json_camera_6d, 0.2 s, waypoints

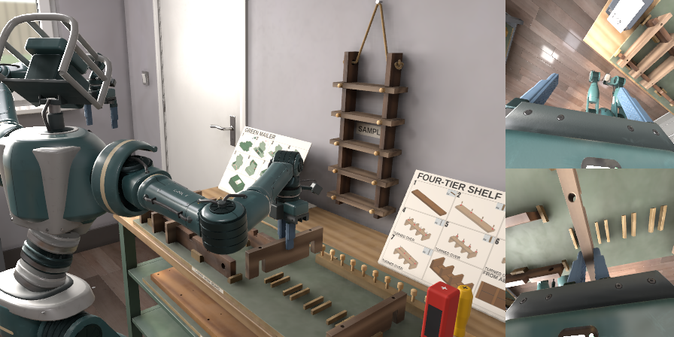R 85 188 1132, 1 96 28, 61 22 -76, 15. L -526 -158 1553, 0 96 28, 88 14 -46, 110. Base. Camera 643, 0 -96 -28
{"right": {"position": [0.085, 0.188, 1.132], "rotation": [0.792, -0.176, 0.585, 0.611, 0.217, -0.761], "gripper": 0.015}, "left": {"position": [-0.526, -0.158, 1.553], "rotation": [0.476, -0.246, 0.844, 0.880, 0.137, -0.456], "gripper": 0.110}, "base": [0.000, 0.000, 0.000]}

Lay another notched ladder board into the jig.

{"right": {"position": [0.050, 0.175, 1.177], "rotation": [0.791, -0.175, 0.587, 0.612, 0.222, -0.759], "gripper": 0.008}, "left": {"position": [-0.526, -0.158, 1.553], "rotation": [0.476, -0.246, 0.844, 0.880, 0.136, -0.456], "gripper": 0.110}, "base": [0.000, 0.000, 0.000]}
